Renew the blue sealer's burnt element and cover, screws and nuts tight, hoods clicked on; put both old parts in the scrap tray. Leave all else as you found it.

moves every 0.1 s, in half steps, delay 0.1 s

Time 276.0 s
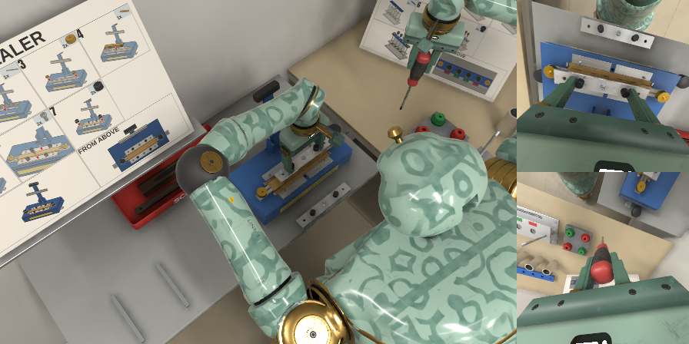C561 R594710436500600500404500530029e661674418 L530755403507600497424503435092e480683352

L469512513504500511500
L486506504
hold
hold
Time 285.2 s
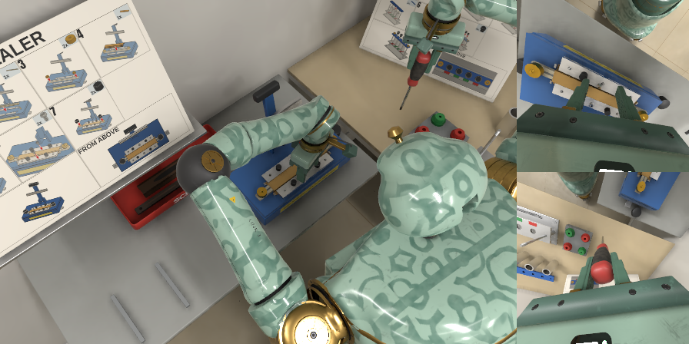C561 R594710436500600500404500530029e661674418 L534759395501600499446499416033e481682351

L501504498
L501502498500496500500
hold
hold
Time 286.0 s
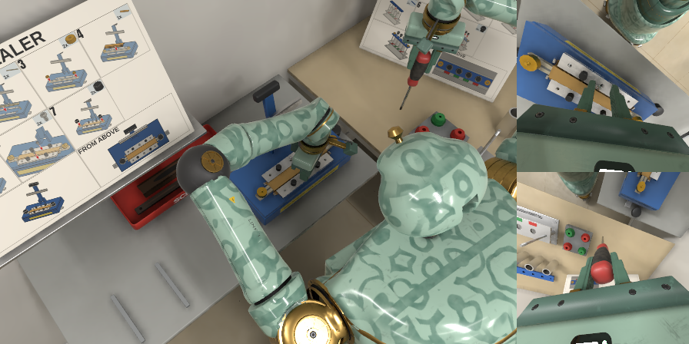C561 R594710436500600500404500530029e661674418 L534761395501600498454499411027e480683352

L501512498
L501510498
hold
hold
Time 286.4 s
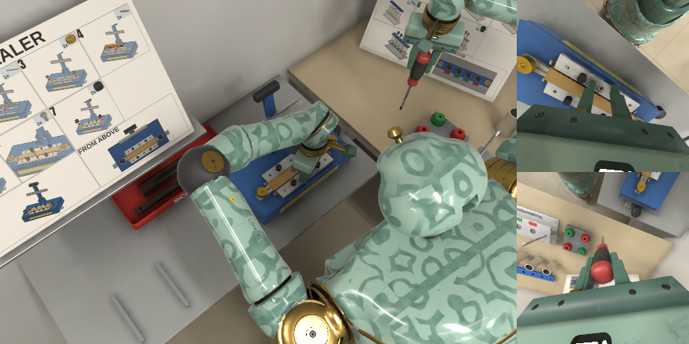C561 R594710436500600500404500530029e661674418 L534763394501600498454499411027e480684352

hold
L501498498500500500497
hold
L501500498500500500497
L501500498
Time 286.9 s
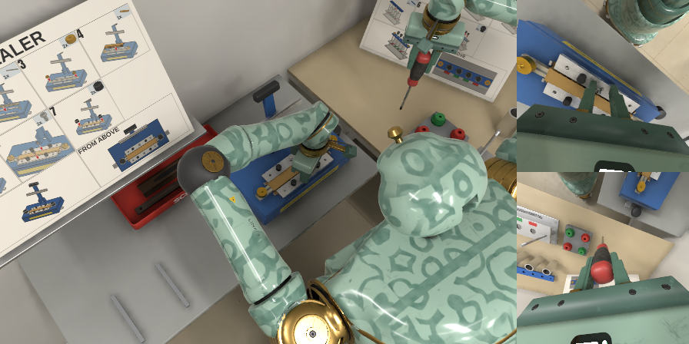C561 R594710436500600500404500530029e661674418 L534763394501600498454499411024e480684352

L501500498500500500497
L503498497
L503498497500500500497
hold
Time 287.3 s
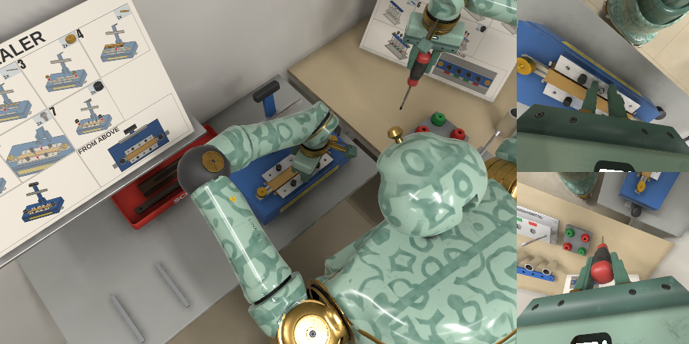C561 R594710436500600500404500530029e661674418 L534763394501600498454499411018e480684353

L501500498500500500497
hold
hold
hold
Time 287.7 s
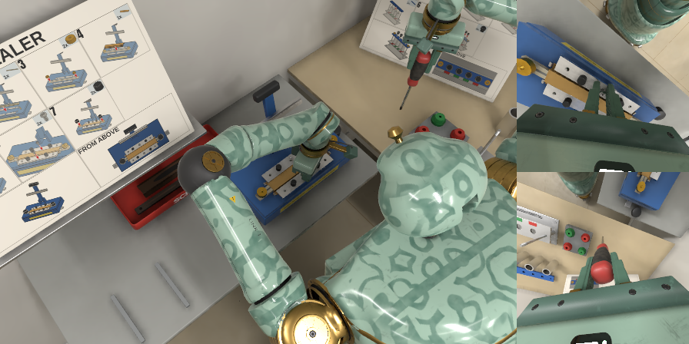C561 R594710436500600500404500530029e661674418 L535763394501600498454499411012e481684353

L498498499502500501503
L497498500
L494498501
L493498502
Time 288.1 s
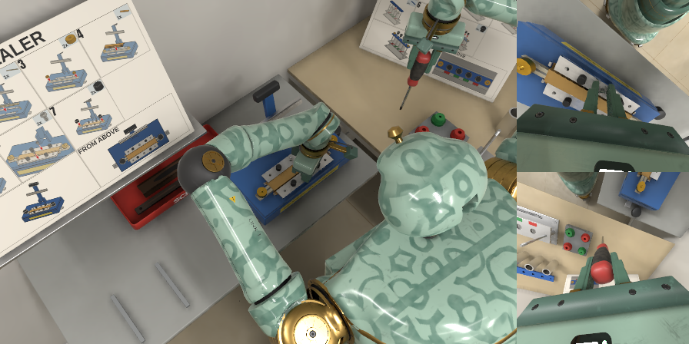C561 R594710436500600500404500530029e661674418 L534763394500600499454499411015e481684352

L496498502
hold
hold
L501498498502500501494
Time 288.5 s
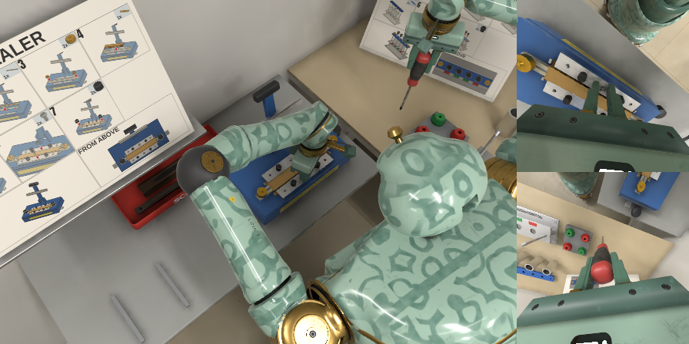C561 R594710436500600500404500530029e661674418 L533763395500600499454499411015e480684352

hold
hold
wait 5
L503498497
L505498497
